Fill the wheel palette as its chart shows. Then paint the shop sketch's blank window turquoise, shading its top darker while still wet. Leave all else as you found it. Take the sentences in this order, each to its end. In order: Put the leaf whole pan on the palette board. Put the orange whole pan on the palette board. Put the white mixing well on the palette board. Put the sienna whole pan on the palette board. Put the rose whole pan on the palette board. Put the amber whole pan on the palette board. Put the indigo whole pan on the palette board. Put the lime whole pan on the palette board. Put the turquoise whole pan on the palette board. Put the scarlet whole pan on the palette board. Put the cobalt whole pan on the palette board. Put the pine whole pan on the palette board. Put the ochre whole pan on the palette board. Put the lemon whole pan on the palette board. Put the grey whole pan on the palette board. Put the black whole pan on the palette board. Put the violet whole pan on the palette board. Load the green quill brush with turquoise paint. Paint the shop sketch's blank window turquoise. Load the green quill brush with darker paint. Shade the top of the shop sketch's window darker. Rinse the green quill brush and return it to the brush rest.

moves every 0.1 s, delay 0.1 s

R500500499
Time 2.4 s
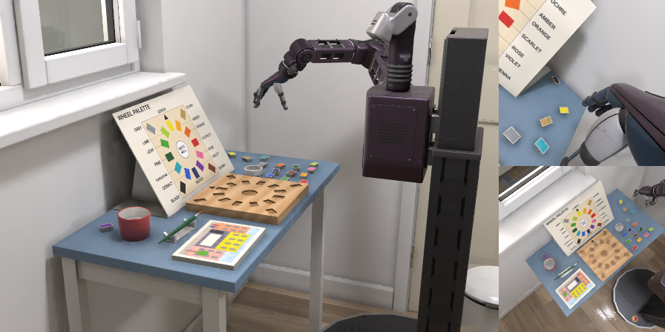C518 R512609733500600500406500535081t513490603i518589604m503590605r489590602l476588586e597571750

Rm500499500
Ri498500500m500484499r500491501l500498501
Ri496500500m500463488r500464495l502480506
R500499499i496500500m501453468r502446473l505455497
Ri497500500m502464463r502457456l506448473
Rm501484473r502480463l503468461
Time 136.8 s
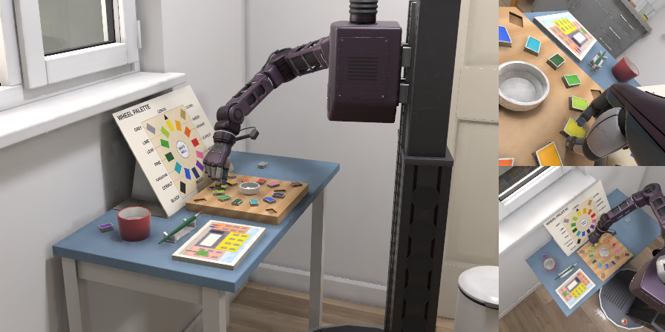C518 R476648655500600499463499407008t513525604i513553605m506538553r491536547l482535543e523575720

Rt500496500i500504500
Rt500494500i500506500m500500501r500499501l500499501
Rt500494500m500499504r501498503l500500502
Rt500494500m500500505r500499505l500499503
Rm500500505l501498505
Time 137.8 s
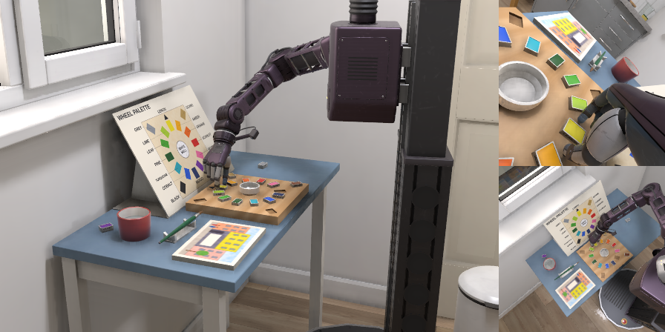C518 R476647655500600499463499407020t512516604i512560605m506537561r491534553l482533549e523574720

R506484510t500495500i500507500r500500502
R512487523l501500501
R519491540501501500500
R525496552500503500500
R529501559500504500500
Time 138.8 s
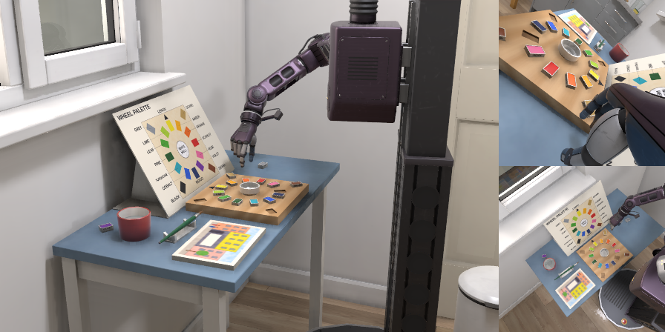C518 R495643697500600499456499410029t512511604i512568605m506537562r491534555l482533550e554565734

R525508554501503500500
R522507546501503500500
R516506534501503500500
R511504522
R505501510
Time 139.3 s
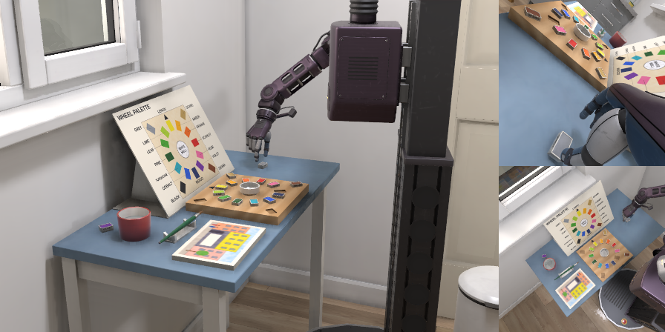C518 R505647720499600500451499413029t512511604i512568605m506537562r491534555l482533550e565562736

hold
hold
hold
R499507499
R499513499
R499516499
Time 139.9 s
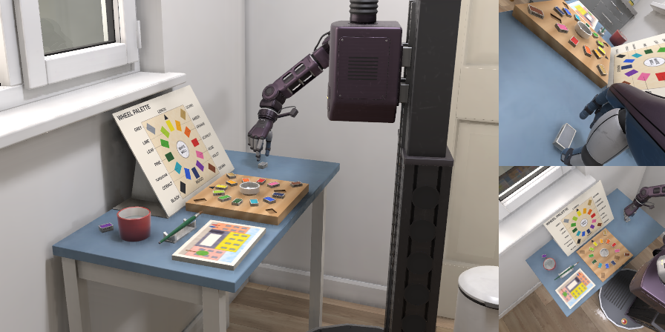C518 R506647721499600500451500413029t512511604i512568605m506537562r491534555l482533550e565562736

R500513499
R500508499
hold
hold
Rt500506500i500494500
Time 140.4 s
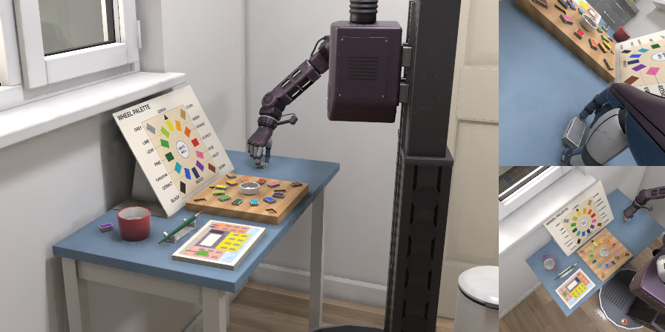C518 R506653721499600500451500413029t512511604i512568605m506537562r491534555l482533550e562565735

Rt500512500i500488500
Rt500507500i500493500
Rt501506499i501495499r500500499l500500499
Rt501509498i502492498m500500497r500500497l500500498
Rt501511498i502489498
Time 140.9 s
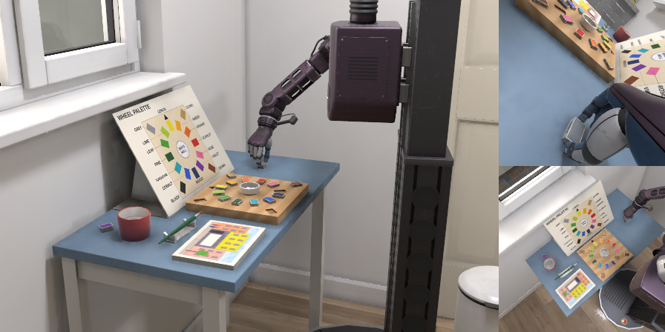C518 R505653721499600500451500413017t512519604i513560605m506537562r491534555l482533550e562565735

Rl500500498
Rt501511498i501489498m500500497r500500498l501500498
Rt501512498i501488497r500500498
Rm500500497r500500498l501500498
Rm500500497r500500498l500500498
hold
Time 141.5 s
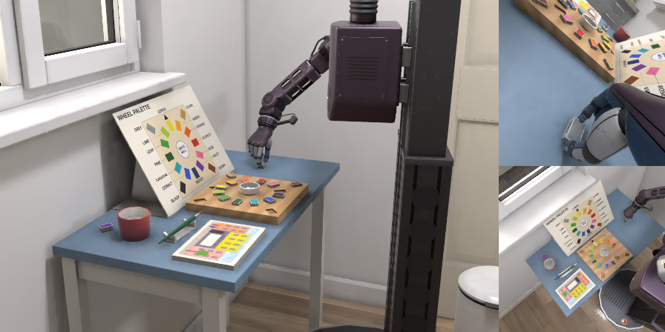C518 R505653721499600500451500413015t513520604i513559605m506537557r492534551l483533546e562565735

R499496497m500500498r500500498l500500498
R497490494500501500500
R493484486500503500500
R488482475500507500500m500501499r500501499l500501499
R482482462500510500500e498491502
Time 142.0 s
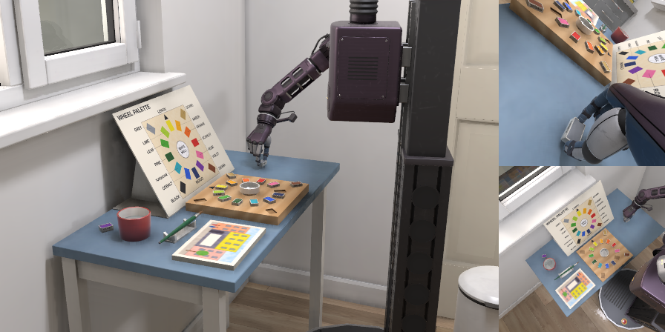C518 R504650719499600500450500413015t513520605i513559605m506537554r492534549l482533544e563563735

R476483450500511500500e490497500
R471484443500511500500e481502499
R470487439499511500500i501489497r500501499l500501499
R470489438499511500500
R471492439499511500500
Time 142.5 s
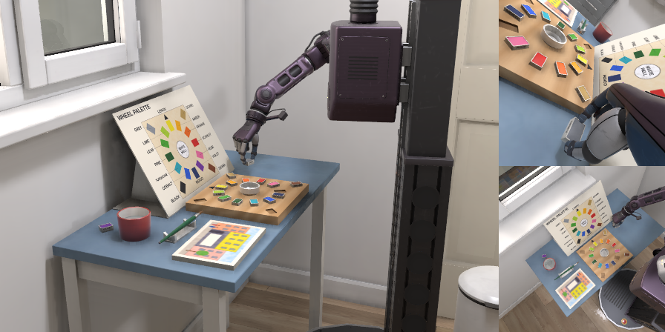C518 R493642695500600500436500424016t513520605i513558605m506538553r492535548l482534543e557563735

R471494439500511500500
R470496438500512500500
R470497439500512501500
R469499439500512501500
R470501440500512501500e452529465
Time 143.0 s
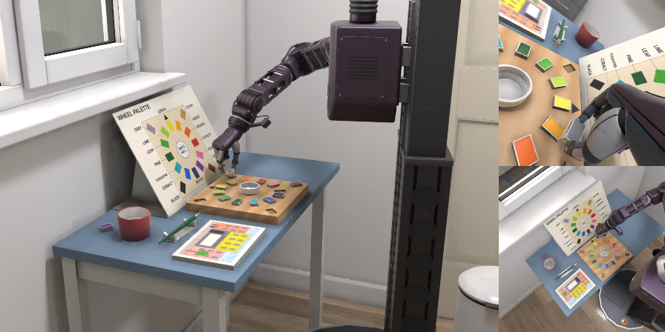C518 R479640665500600500423500437016t513520605i513558605m506538553r492536547l482535542e536573728

R472503442500511500500
R475506449500511501500
R480509457500511501500
R486511469500510500500
R491512481500509500500
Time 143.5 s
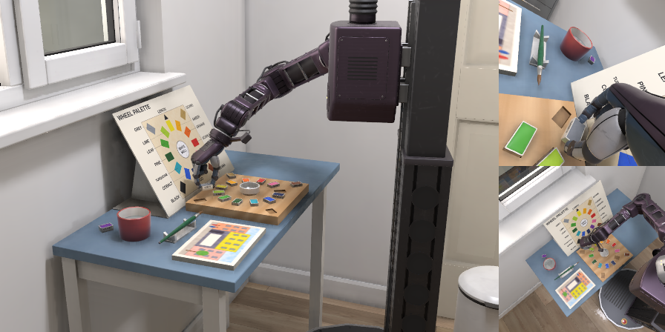C518 R466642638500600500412500452016t513520605i513558605m506538553r492536547l482535542e516587709

R496510490500506500500
hold
hold
hold
R500500499
R499501499
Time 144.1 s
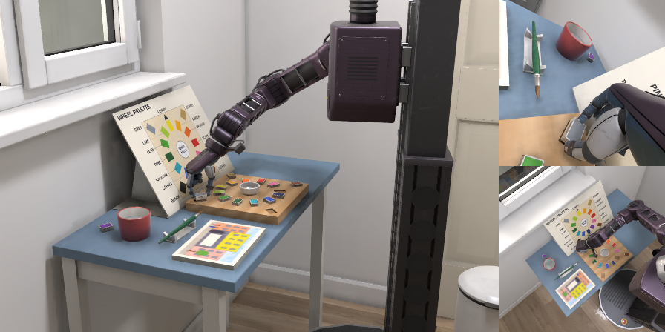C518 R463646633500600500408500460016t513520605i513558605m506538553r492536547l482535542e514591703

R499502500
R500503500
R500505500
R500505499
hold
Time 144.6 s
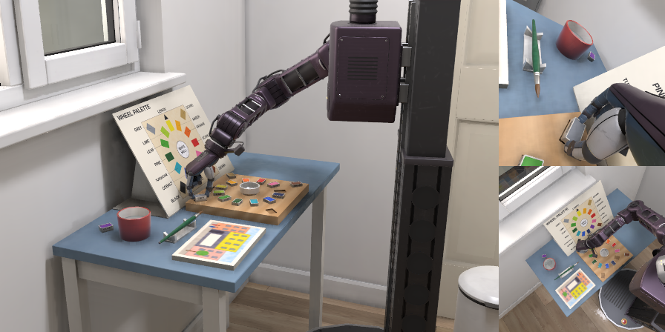C518 R463647633500600500408500460016t513520605i513558605m506538553r492536547l482535542e514592702

R501501499
hold
hold
Rt501507499i501493499
Rt500501500i500499500
Rt500498500i500502500
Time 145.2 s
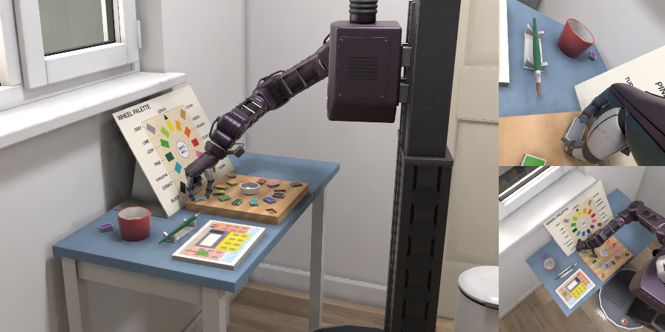C518 R463648633500600500408500460016t512520605i513559605m506538553r492536547l482535542e514592702

R500500499t500496500i500503500
Rt500492500i500506500m500500501r500500501l500499501
Rt500492500i500507500m500499505r500498503l500499503
Rt500493500i500507500m500500505r500499505l501498504
Rt500497500m500500505r500499503l501499504
Rt500501500i500501500m500500505r500500502
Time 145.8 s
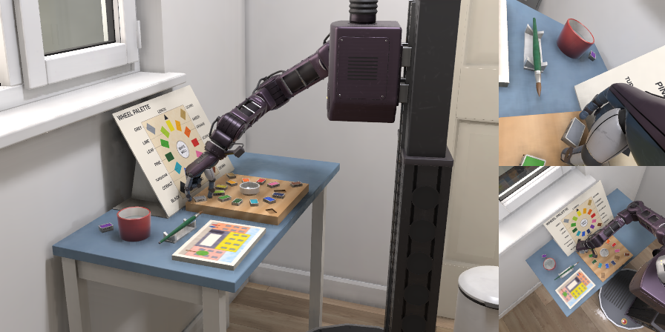C518 R463648633500600500408500460029t512511605i512568605m506537558r492534551l482533546e514592702

Ri500498500r500500504l500500504
R501497499t501506500i501496500
R501490499t501510499i501491499m500500499r500500501l500500501
R499485503l500500499
R495484513501499500500t500503499i500498500e499484512
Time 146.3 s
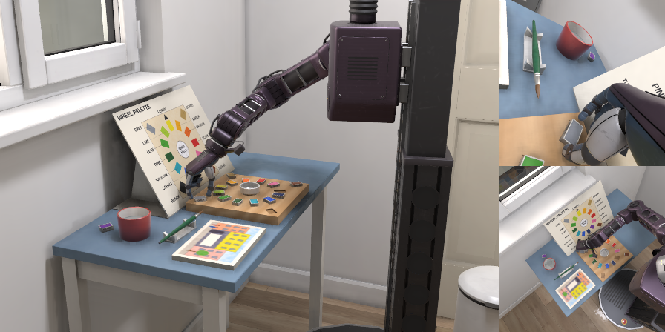C518 R463646633500600500408500460019t513518604i513562605m506537561r492534554l482533549e514592702

R495484527501496498500t499494500i499505500m500500501r500500501l500500501
R501484544502491494500t499491501i499507501m500500502
R510484556502486490500
R518486561503484489500r500500501
R524489561503485490500i500501500
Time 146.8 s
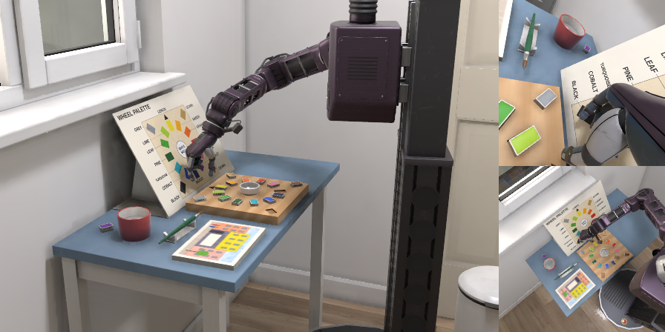C518 R464638652509600503415509448027t512512605i512567605m506537562r492534555l482533550e517580714

R528493558504486491500
R530495558504486492500
R532497558505487494500
R532499560505489496500
R531501560504490497500
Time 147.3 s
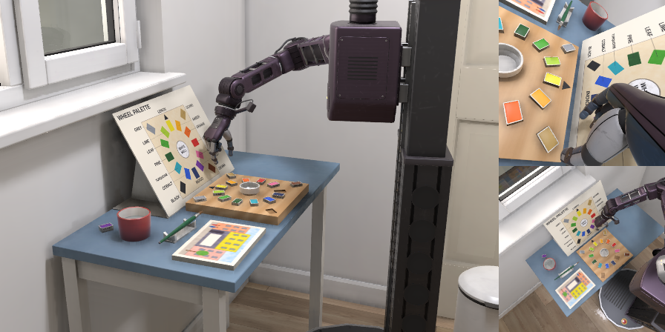C518 R478635682518597513431522431029t512511605i512567605m506537562r492534555l482533550e534568728

R529502561504492499500
R525503561504493502500
R520505563503495504500
R513507564502496506500
R501510563502498507500
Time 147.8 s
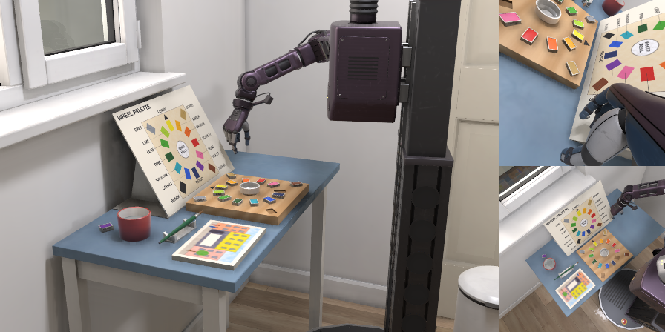C518 R489637714514597520439525425029t512511605i512567605m506537562r492534555l482533550e554562735

R484513558502499509500e491503499
R466515547502500511500e476511495
R450514531502501513500e464519491
R443514515501502514500e459524487
R442512502501503515500
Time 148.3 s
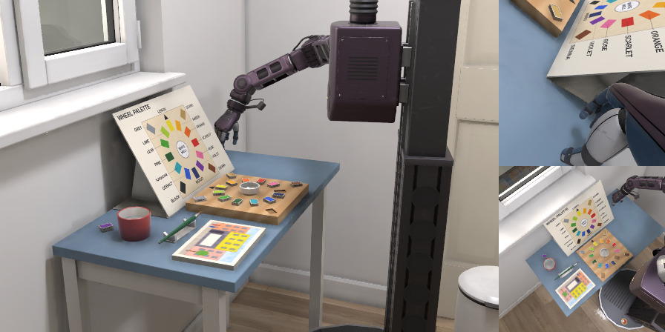C518 R475644737497598521435514425029t512511605i512567605m506537562r492534555l482533550e548566733

R449509496501504515500
R462506493501503514500
R475504493501503511500
R488502495
hold
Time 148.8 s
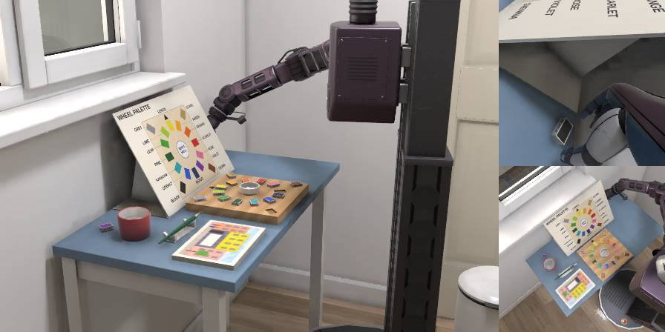C518 R455647736478595522430500429029t512511605i512568605m506537562r492534555l482533550e536576727

hold
R500499498
hold
R500504498
R500510498
R501514499500499500500
R501513499
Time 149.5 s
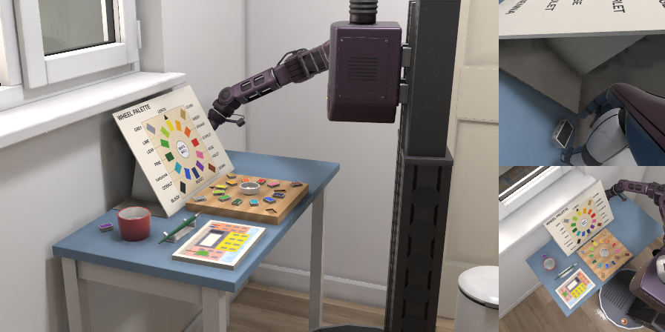C518 R454648736477595523430500429029t512511605i512568605m506537562r492534555l482533550e535577726

R501509499
hold
hold
Rt500504500i500496500
Rt500513500i500488500
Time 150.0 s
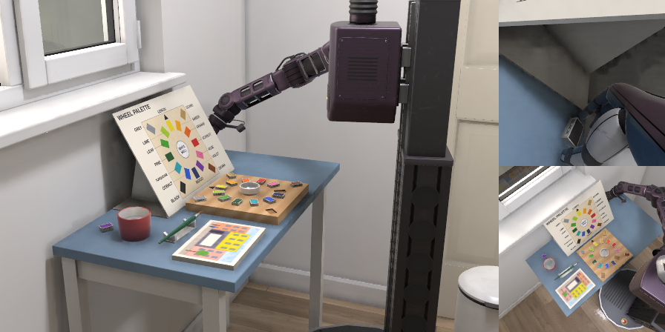C518 R454653736477595522430500428029t512511605i512568605m506537562r492534555l482533550e534580724

Rt500502500i500497500
Rt501508499i501493499m500500499r500500499l500500499
Rt500502499i500497499m499500500r499500500l501500500
Rt501508499i501492499m500500499r500500499l500500499
Rt500511498i501488498m500500497r500500497l500500498
